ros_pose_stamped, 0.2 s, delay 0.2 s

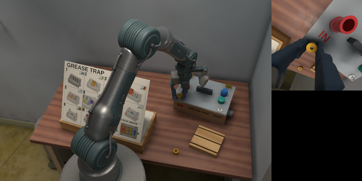R 350 -441 138, 1 0 -100, -22 -98 0, 27. Base. Camera -573 -78 1197, 69 -10 -72, -20 -98 -6
pose: {position: {x: 0.3496, y: -0.4413, z: 0.1378}, orientation: {x: -0.994, y: 0.112, z: -0.003, w: 0.001}}
gripper: {position: 0.0272}
base: {forward: 0.0000, left: 0.0000, turn_left: 0.000}

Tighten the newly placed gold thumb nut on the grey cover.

pose: {position: {x: 0.3455, y: -0.4389, z: 0.1374}, orientation: {x: -0.945, y: 0.327, z: -0.003, w: 0.001}}
gripper: {position: 0.0231}
